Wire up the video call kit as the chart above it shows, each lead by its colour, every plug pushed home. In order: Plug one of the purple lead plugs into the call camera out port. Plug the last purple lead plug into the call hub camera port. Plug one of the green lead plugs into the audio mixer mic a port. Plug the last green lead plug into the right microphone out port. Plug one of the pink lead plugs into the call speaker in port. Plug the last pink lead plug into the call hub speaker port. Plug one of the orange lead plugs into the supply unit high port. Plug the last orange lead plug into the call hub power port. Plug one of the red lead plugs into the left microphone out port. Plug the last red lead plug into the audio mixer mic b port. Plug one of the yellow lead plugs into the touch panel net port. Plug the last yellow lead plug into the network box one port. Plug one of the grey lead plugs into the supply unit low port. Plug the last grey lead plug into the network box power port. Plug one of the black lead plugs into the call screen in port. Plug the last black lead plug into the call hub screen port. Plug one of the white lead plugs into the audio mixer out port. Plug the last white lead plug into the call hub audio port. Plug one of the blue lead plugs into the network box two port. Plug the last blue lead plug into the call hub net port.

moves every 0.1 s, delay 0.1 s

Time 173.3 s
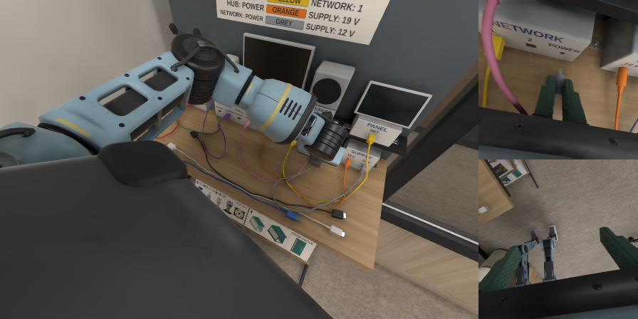C550 R605554240500600501570500428110e612514163 L567621356531582548585499447012e482545345 E544550

hold
hold
L502499505500500501500
L504497509
L505497509
L505499507
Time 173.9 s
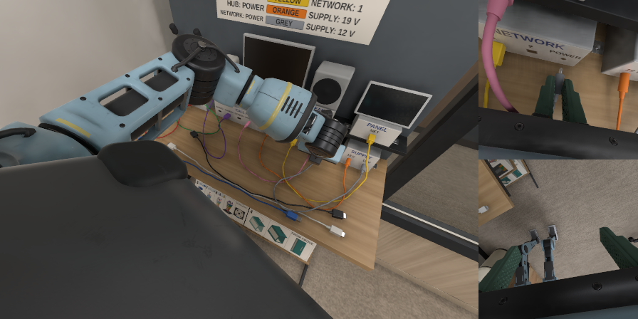C550 R605554240500600501570500428110e612514163 L568620359531582548585500447012e482544345 E544550

L505500507
L504500507
L503500505
hold
hold
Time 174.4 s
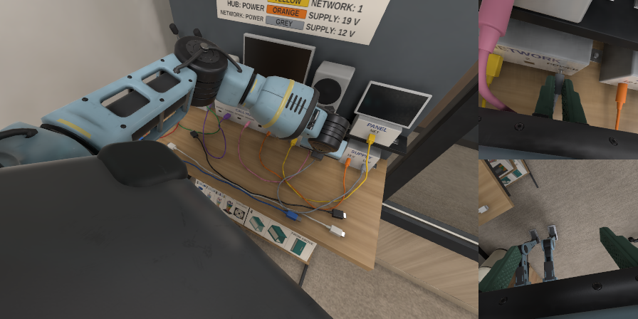C550 R605554240501600501570500428110e612514164 L570620361530582548585500447012e483545345 E544550

L504500506502500499500
L506500510e504498498
L507500512502500499500
L508499514503500498500
hold
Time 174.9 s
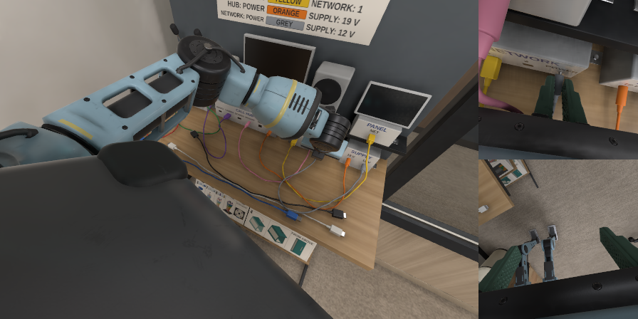C549 R605554240501600501570500428110e612514164 L571620363530582549585500448012e485545344 E544550

L506499511
hold
hold
L502499503500501499500
L499499499499501500500
L499499498
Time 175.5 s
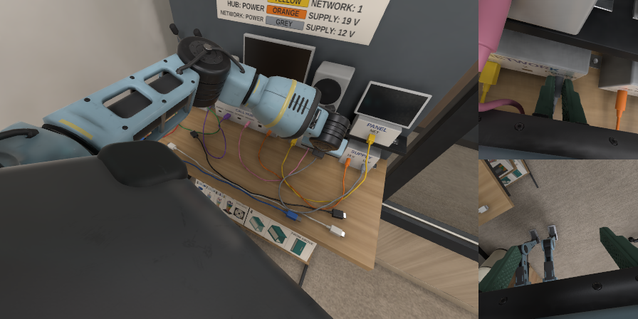C550 R605554240500600501570500428110e612514163 L571620363531582549585500447012e484545344 E544550

L499499498
hold
hold
L499499498500500500510
L499499498500500501507
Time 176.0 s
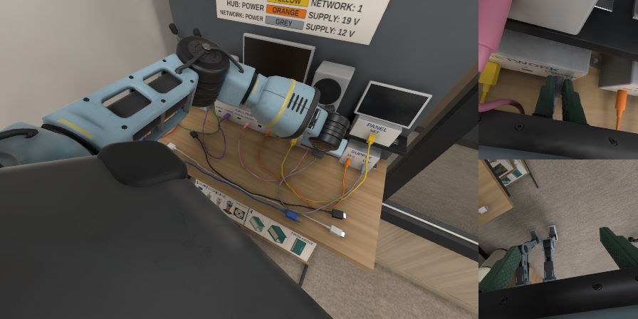C550 R605554240500600501570500428110e612514163 L571620363531581549585500447019e484545344 E544550

hold
hold
L499499499
L497495493
L495490485
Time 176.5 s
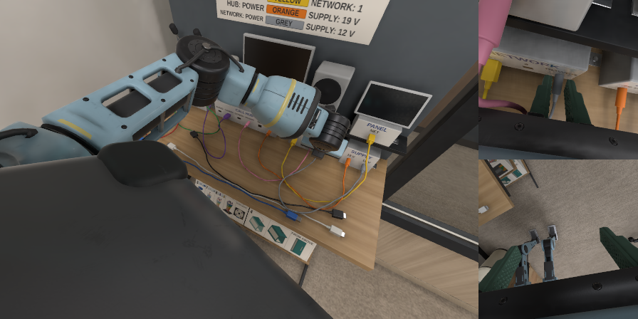C550 R605554240500600501570500428110e612514163 L570619362530582549585500447019e484544344 E544550

L494484470499500500500
L494480457e501484499
L494477452500499500500e505482497
L492475454e506481496
L485467471500496500500
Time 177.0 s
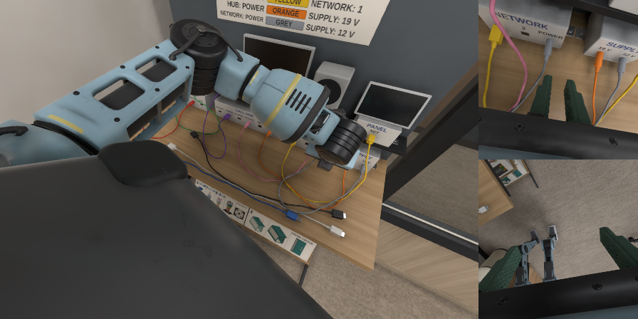C550 R605554240500600501570500428110e612514164 L566608341530582549585500448019e484537344 E544550

L477458491500493500500
L468459507500490501500
Re500500501 L462464516500488501500e469478508
L457475522500486500500e463484509
L452486525500485500511e461493509
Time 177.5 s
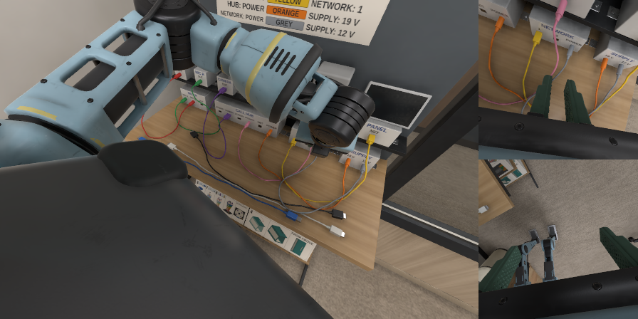C550 R605554240500600501570500428110e612514164 L549589344522582554593499464019e471526348 E544550

L450500526499485501500e462500508
L451509527500485501500e463504507
L452517526500485501500e464510506
L452519525500485500500e465512504
L452515525500486500500e462511502
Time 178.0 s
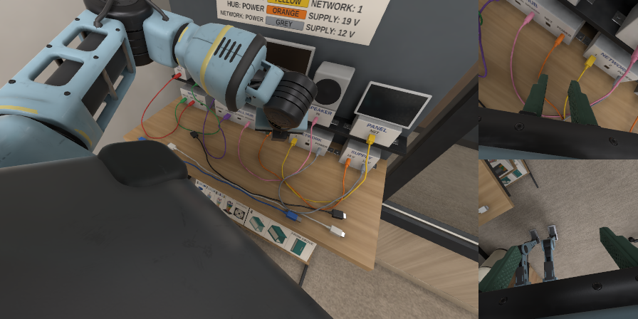C550 R605554240500600501570500428110e612514163 L521595360504582557600499493030e450529352 E544550

L451508525500486500500e461507499
L451498525500485501500
L452486525500485501500
L454481525500485500500
L453482525500486500500e463502490
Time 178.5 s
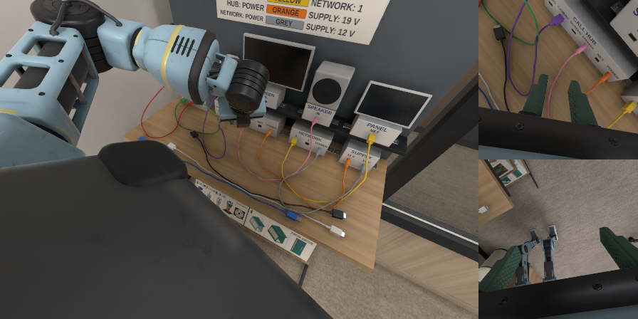C550 R605554240500600501570500428110e612514164 L495590374489582556598499520030e428532350 E544550

L452489525500486501500e463503489
L452499525500485500500e468508489
L454513524500486500500e473513490
L458525522501487500500e479513492
L464536519501489501500e486512494
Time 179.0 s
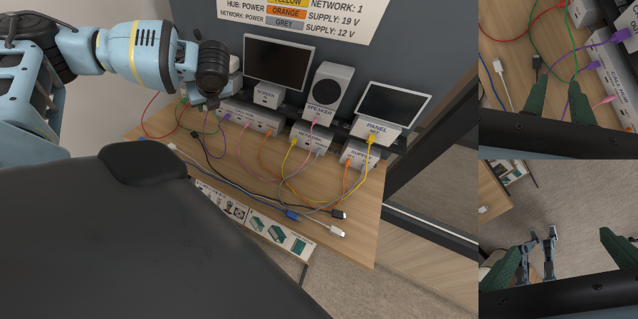C550 R605554240500600501570500428110e612514164 L473594386476582552591500542030e412536345 E544550

L470542516500491501500
L475544513500492500500
L480542510500494500500
L487533506500497500500
L495521502
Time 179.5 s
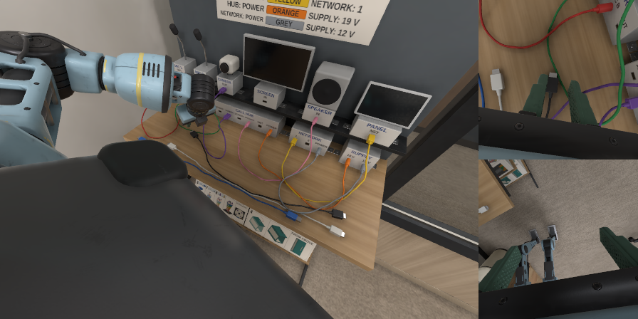C550 R605554240500600501570500428110e612514163 L461616393469582548584501554030e410542344 E544550

L499509500501499499500
hold
L500500500500500500500
hold
L500502500500500500496
L501508498500498500500
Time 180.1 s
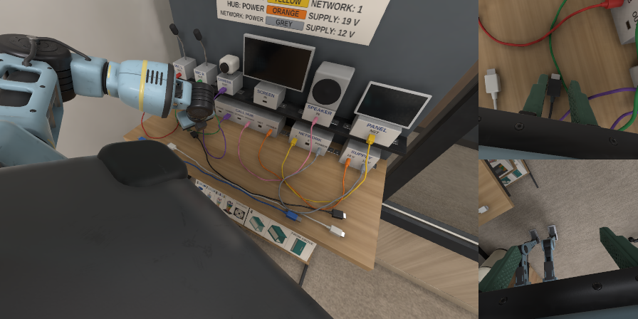C550 R605554240500600501570500428110e612514164 L460619393469582548584500554026e410543345 E544550

L501515497500497500500
L501517498500497500500
L500514499
L500510500
L500507500
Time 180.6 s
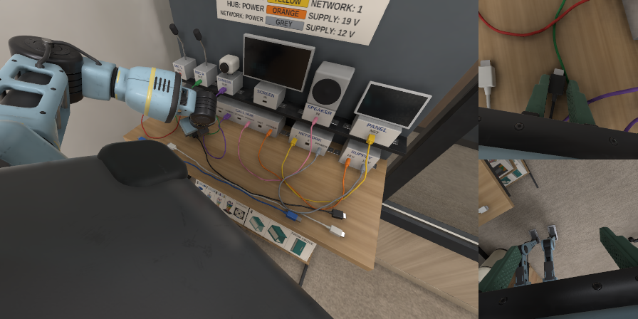C550 R605554240500600501570500428110e612514164 L461625392467582547582500558026e414545346 E544550

L500504500
hold
hold
L500501500499500500474
hold
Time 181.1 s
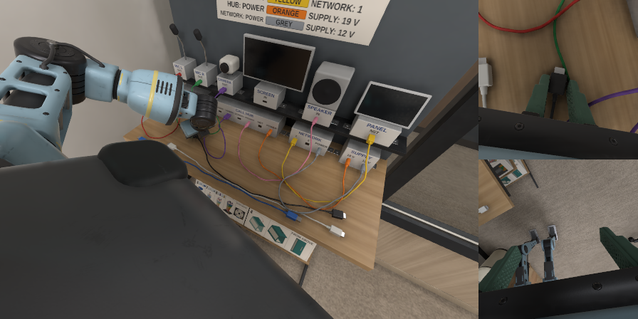C550 R605554240500600501570500428110e612514164 L461627392467582547582500557022e414545346 E544550

hold
hold
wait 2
L498491501
L494479503
L484468510
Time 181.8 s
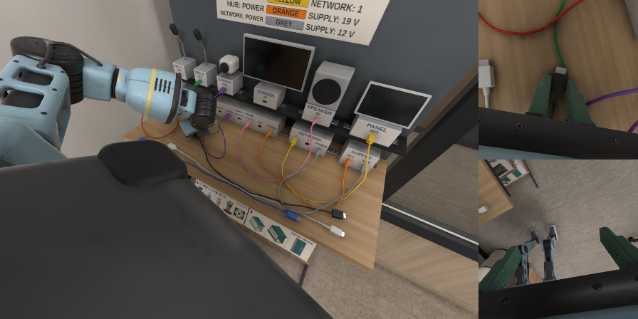C550 R605554240500600501570500428110e612514163 L460623392467582547582500557021e412544345 E544550

L475462516500501500500
L468461520
L465463521
L465465522
L465465522501501500500
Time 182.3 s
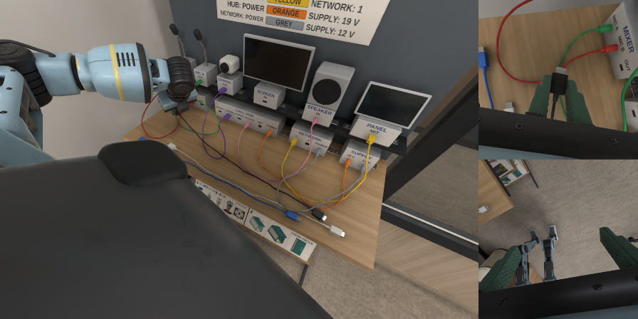C550 R605554240500600501570500428110e612514164 L442601404468582547583500556021e397543337 E544550

L465464522
L464464522
L465464521500501500500
L465464521500502501500
L466462521501503501500
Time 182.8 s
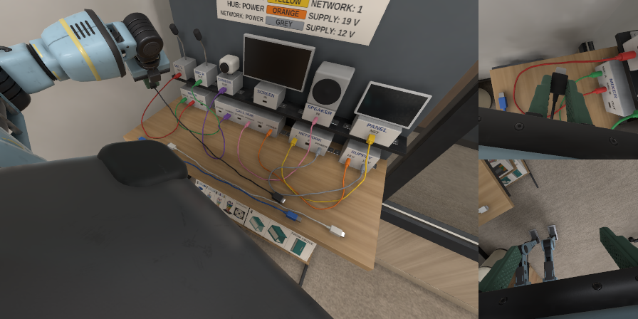C550 R605554240500600501570500428110e612514164 L425583415469582548584500554021e391544331 E544550

L467461520501504500500
L469459518501506500500
L472458516500507500500
L479457511500511500500
L490458506500515500500
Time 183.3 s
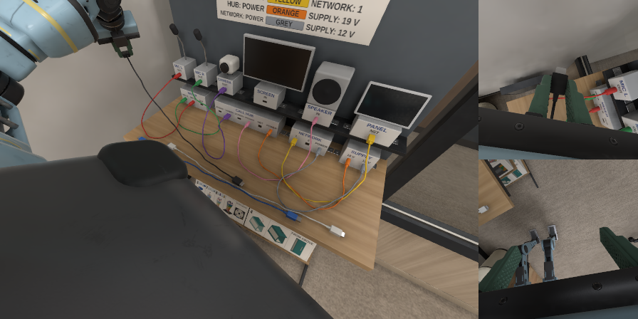C550 R605554240500600501570500428110e612514163 L409559424478582552592499540021e390542331 E544550

L506468497501517501500
L523482490501518501500
L537496484500518500500
Re500500499 L546507482499517500500e497507497
L550515481500515500500
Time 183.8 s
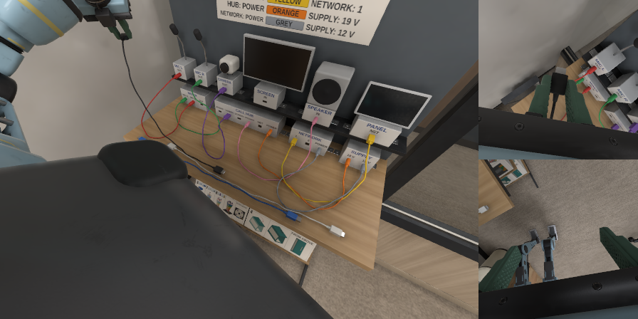C550 R605554240500600501570500428110e612514163 L425554417495582558600500509021e388543329 E544550

L550518481500514499500
L549522481499513500500
L549522481499512500500
L550522482499512499500
L549522483499511499500
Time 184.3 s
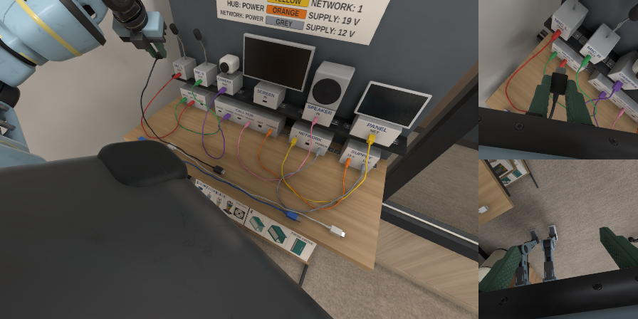C550 R605554240500600501570500428110e612514164 L452565407509582557599499486021e389543330 E544550

L549523483500511500500
L549522483500510500500
L549520484499510499500
L550519484499510500500
L550517484499509500500
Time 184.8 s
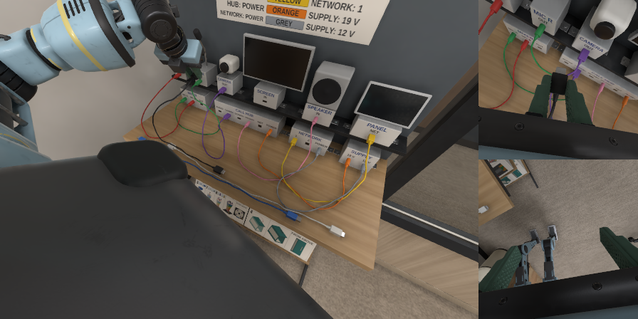C550 R605554240501600501570500428110e612514163 L478576397518582554595500468021e397541336 E544550

Re500500501 L551516483500509500500e526489518
L551516484500509500500
L550516485500509500500
L549522486499509500500
L548523489499508500500
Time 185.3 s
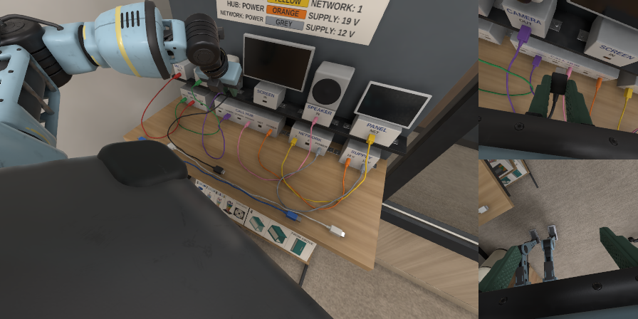C550 R605554240501600501570500428110e612514164 L502585389526583550589500455021e413536346 E544550

L545525494499507500500
L541525499499506499500e535500512
L528520505500504499500
L515512507
L505505505500501500500
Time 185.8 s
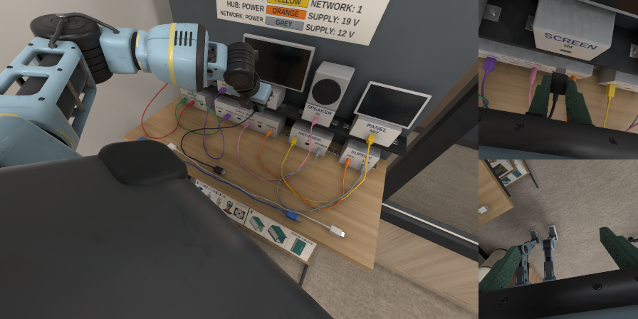C550 R605554240500600501570500428110e612514164 L520596389530583547585499447021e429537351 E544550

hold
L500499501
hold
L500500501
L502498505501500500500
L505496509
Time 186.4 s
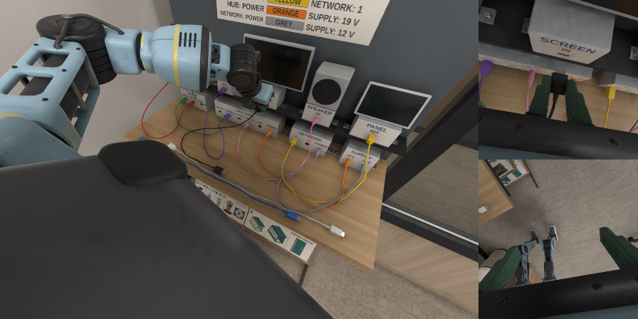C550 R605554240500600501570500428110e612514164 L521596390530583547585499447021e430537351 E544550

L505497508501499500500
L504500507
L504500507
L504500508
L503500505
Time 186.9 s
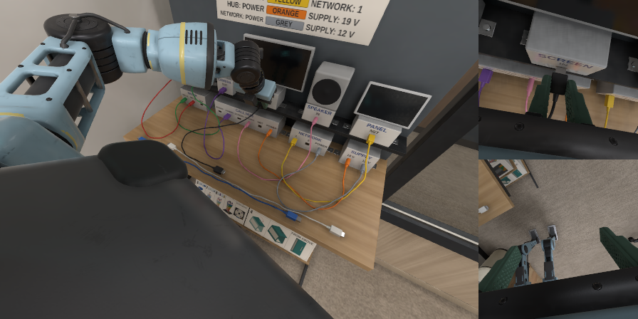C550 R605554240500600501570500428110e612514164 L523595394530583548585500447021e433537352 E544550

hold
L502500503
hold
L502500503
L504500506502501499500
L506500509
L507500512503500498500
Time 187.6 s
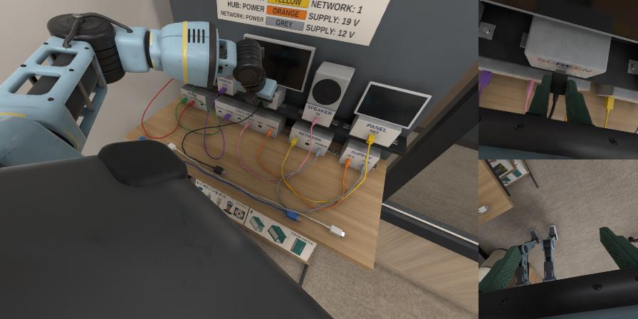C549 R605554240501600501570500428110e612514164 L524595396530583548585500447021e435537352 E544550

L507500512
L507500511
hold
L506500511
hold
L506500510
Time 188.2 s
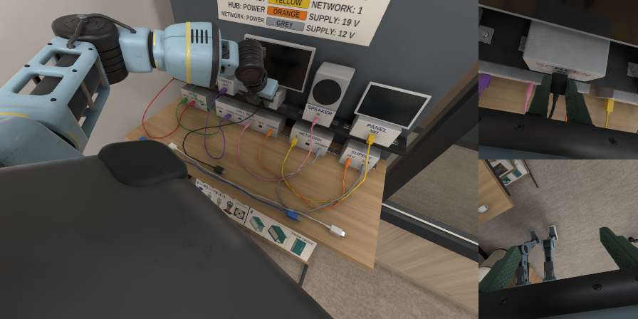C549 R605554240501600501570500428110e612514164 L525596396530583548585500447021e436538353 E544550

L503500505502500499500
L500500500500500499500e496495499
L499500498e496497499
L499500498500500500500
hold
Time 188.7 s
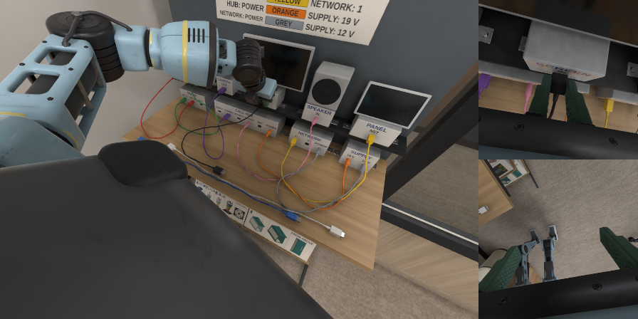C550 R605554240500600501570500428110e612514163 L524595395530582548585500447021e434536352 E544550

hold
L500500498500500500510
L499500498500500500507
hold
L499499498
hold
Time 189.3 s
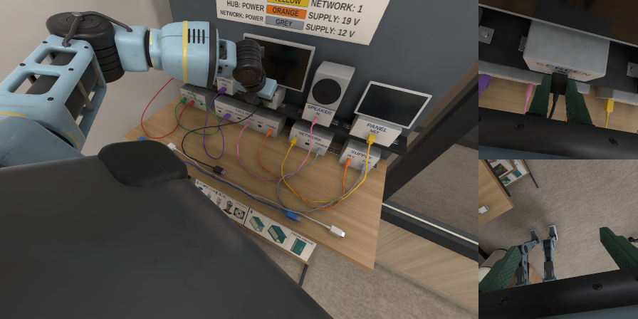C550 R605554240500600501570500428110e612514163 L524595395531582548585500447021e434536352 E544550

hold
L499499499
L497494495
L493488490500502500500
L488485483500508500500
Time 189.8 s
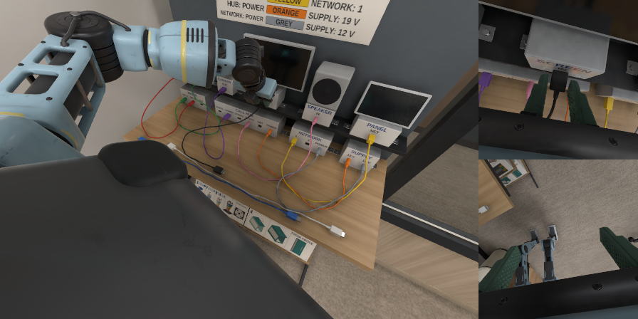C550 R605554240500600501570500428110e612514163 L523593394531582548585500447028e431536351 E544550

L483485478500514500500
L483490477500517500500
L485495480500518499500
L486500481500518500500
L486502482500518500500
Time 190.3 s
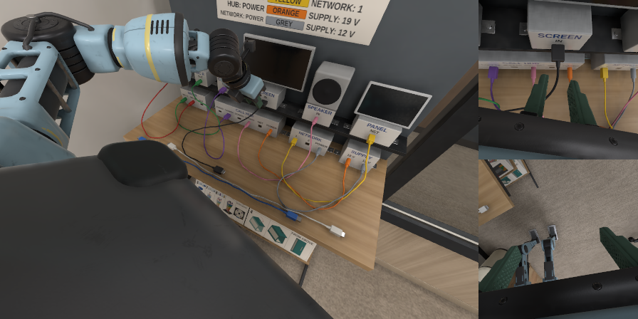C550 R605554240500600501570500428110e612514163 L514588382544582537565500424028e415537346 E544550

L486504482500518500500
L486505482500518500503
L486507482500518500500
L486508482499518499500
L486509483499518499500
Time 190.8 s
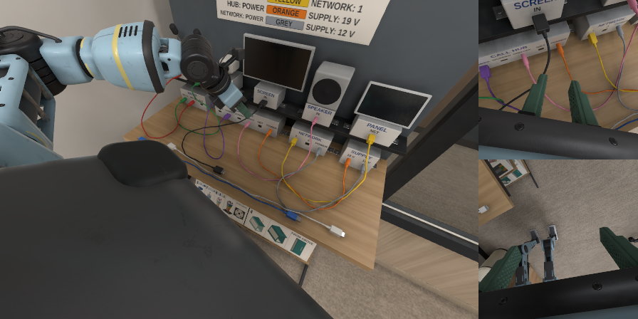C550 R605554240500600501570500428110e612514164 L507591373553582523539501408031e403541340 E544550

L486510482500518500500
L486511482500518500500
L486512482500518500500
L486514482500518500500
L486515482500518500500
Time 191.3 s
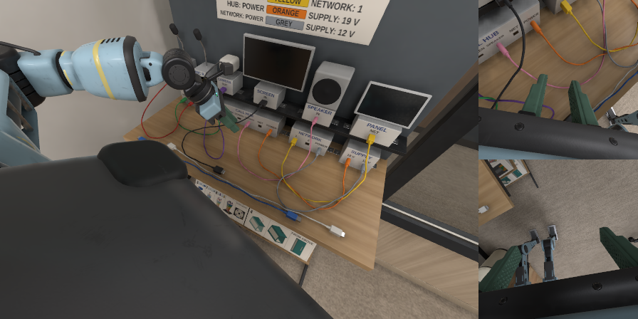C550 R605554240500600501570500428110e612514164 L499596364558581504507500400031e395543335 E544550

L485517482499518500500
L485519482499518500500
L486521482500519500500
L486522482500518500500
L486524483500517500500
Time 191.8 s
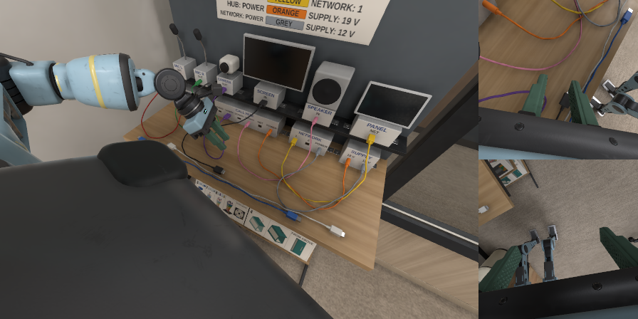C550 R605554240500600501570500428110e612514163 L491608353556581483470500405031e392545332 E544550

L488526485500516500500
L492523489500511499500
L496517494500506500500
L498509498
hold
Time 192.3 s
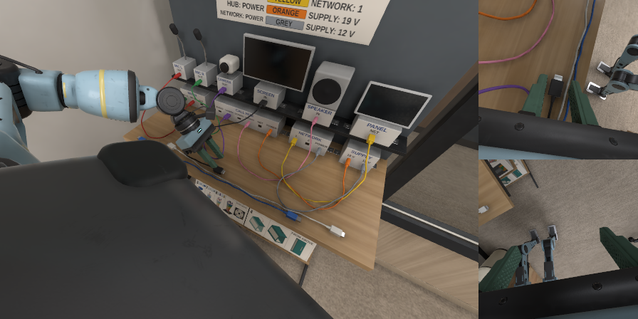C550 R605554240500600501570500428110e612514163 L487618349552581473454500411031e393545333 E544550

L500500500500500500500
hold
L500501500500500500494
L499508501501502500500
L498516501501504500500
L498518500
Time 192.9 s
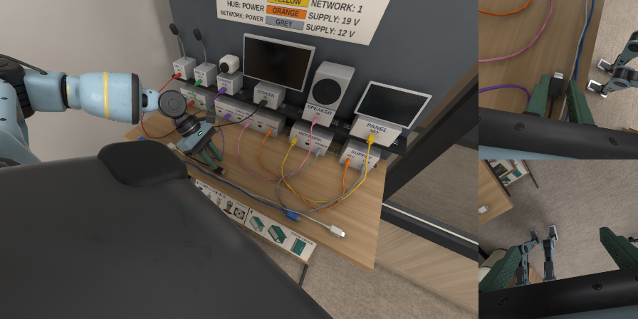C550 R605554240500600501570500428110e612514164 L486622349551581472451501413025e394546334 E544550

L499515500
L500510500
L500506500
L500503500
hold
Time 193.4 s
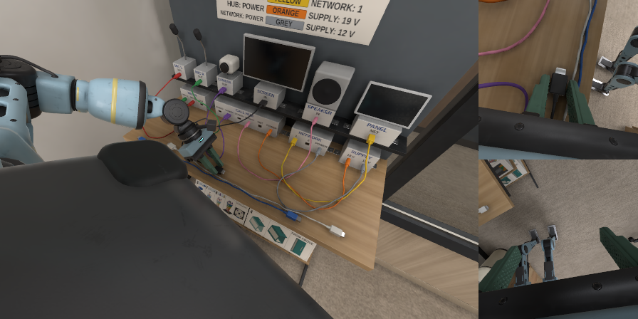C550 R605554240500600501570500428110e612514164 L486626349551581472451501413025e396546336 E544550

L500502500500500500475
hold
hold
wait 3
L500491501
L500480501500498500500
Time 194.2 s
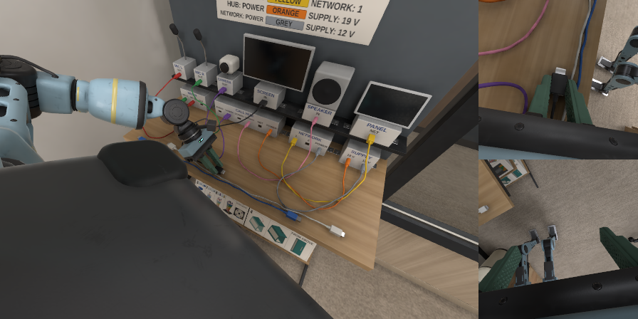C550 R605554240500600501570500428110e612514164 L486626349551581472451501413021e395546335 E544550

L502471504500492499500
L503469508500486499500
L504474510499483500500
L505479510499482500500
L505483510500481500500
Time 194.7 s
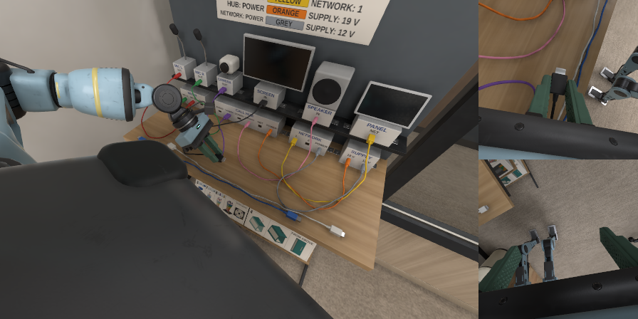C550 R605554240500600501570500428110e612514164 L487612352556581483470500405021e390545330 E544550

L504484510501481499500
L504485510500482499500
L504486510500482499500
L504488511500482500500
L504489511500481500500
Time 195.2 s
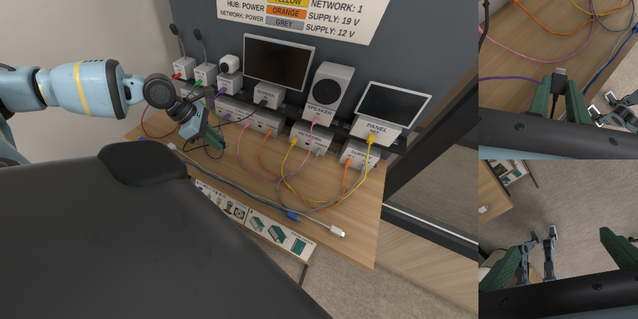C550 R605554240500600501570500428110e612514164 L490603357560580503504501400021e387544328 E544550

L504490510500481500500
L504490510501482500500
L504492510501482500500
L505495511500481500500
L505498510500481500500
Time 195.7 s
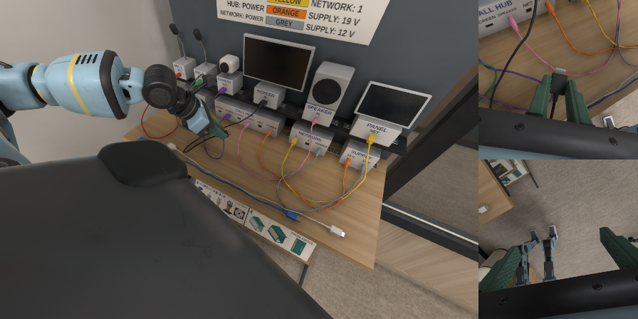C550 R605554240500600501570500428110e612514164 L492598363555580523537501407021e389544330 E544550

L504500510500481500500
L504504510500482499500
L504508511501482499500
L504512511501481500500
L504516513500481500500
